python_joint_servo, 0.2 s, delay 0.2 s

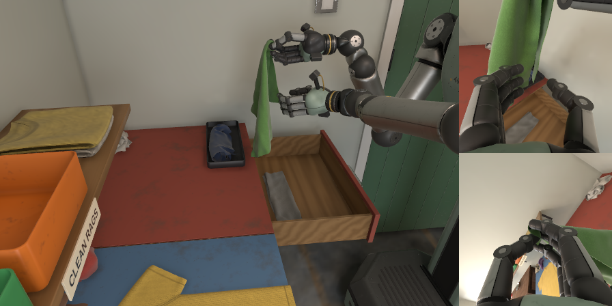R joints 22 -8 -9 134 22 -64 128, 636 -190 1231, 100 3 1, 2 -47 -88, 0, tips 0 -1 141, 23 -1 143, 0 13 148, -23 1 143. L joints 93 23 -111 113 7 -39 -164, 586 -170 1079, 64 -74 -21, -71 -67 21, 39, tips 0 29 145, 23 -28 146, 0 -28 147, -23 -28 146. Torso joints 713. Base. Camera 839 796 1511, -5 -84 -54, -100 8 -3
right.servo_j([0.376, -0.142, -0.161, 2.344, 0.386, -1.114, 2.226])
right.gripper.move(0.000)
right.move_thumb(0.000, -0.001, 0.141)
right.move_index(0.023, -0.001, 0.143)
right.move_middle(0.000, 0.013, 0.148)
right.move_ring(-0.023, 0.001, 0.143)
left.servo_j([1.631, 0.401, -1.930, 1.967, 0.127, -0.682, -2.861])
left.gripper.move(0.039)
left.move_thumb(0.000, 0.029, 0.145)
left.move_index(0.023, -0.028, 0.146)
left.move_middle(0.000, -0.028, 0.147)
left.move_ring(-0.023, -0.028, 0.146)
torso.move(0.713)
base.move(0.000, 0.000, 0.000)

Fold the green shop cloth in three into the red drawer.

right.servo_j([0.374, -0.142, -0.160, 2.343, 0.383, -1.114, 2.227])
right.move_thumb(0.000, 0.009, 0.135)
right.move_middle(0.000, -0.003, 0.142)
right.move_ring(-0.023, 0.000, 0.142)
left.servo_j([1.667, 0.319, -1.987, 1.866, 0.151, -0.651, -2.798])
left.gripper.move(0.031)
left.move_thumb(0.000, 0.024, 0.144)
left.move_index(0.023, -0.025, 0.146)
left.move_middle(0.000, -0.025, 0.146)
left.move_ring(-0.023, -0.026, 0.146)
